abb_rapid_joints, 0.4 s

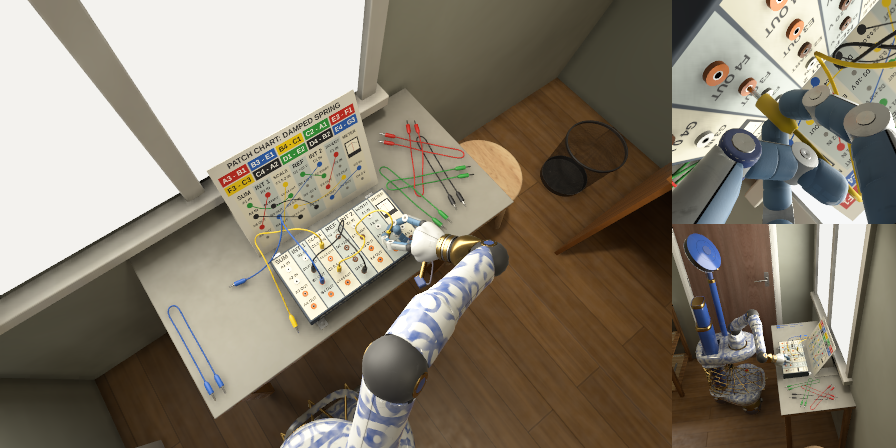R joints 42 42 -36 85 78 86 -123, 464 -401 87, 75 31 -58, 54 22 81, 17, tips 0 28 102, 11 -1 144, -10 -1 143. Torso joints 329. Base. Camera 264 -94 995, 30 -22 -93, -58 -82 1
MoveAbsJ [42.2,42.3,-36.4,85.1,78.3,86.1,-122.6], vmax, fine, tool0;
g_MoveTo 16.9;
Set_thumb [0.0,28.2,102.3];
Set_index [11.1,-1.0,144.1];
Set_middle [-9.9,-1.4,143.1];
Set_torso [329.5];
Set_base [0.0,0.0,0.0];

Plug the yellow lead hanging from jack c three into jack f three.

MoveAbsJ [42.3,42.9,-36.0,85.6,78.6,85.6,-123.5], vmax, fine, tool0;
g_MoveTo 18.4;
Set_thumb [0.0,28.2,102.0];
Set_index [-11.3,-3.9,131.6];
Set_middle [10.9,-2.6,131.6];
